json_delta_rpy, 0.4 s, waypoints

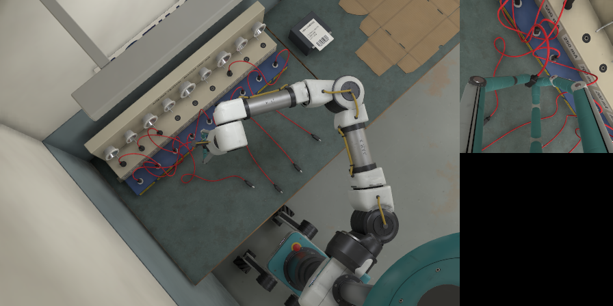R 625 -89 149, 30 11 -95, 32 -95 -1, 4, tips 0 -17 197, 2 2 198, -5 2 200. Base. Camera 381 68 1525, 12 -13 -98, -76 -64 0

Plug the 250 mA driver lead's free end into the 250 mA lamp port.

{"arm": {"position": {"x": 115.2, "y": -37.5, "z": 14.2}, "rotation": {"roll": 9.2, "pitch": -26.8, "yaw": 1.1}, "grip": 0.41, "thumb": {"thumb_x": 0.0, "thumb_y": 39.0, "thumb_z": -18.0}, "index": {"index_x": -48.0, "index_y": -29.0, "index_z": -37.0}, "middle": {"middle_x": 53.0, "middle_y": -29.0, "middle_z": -40.0}}}
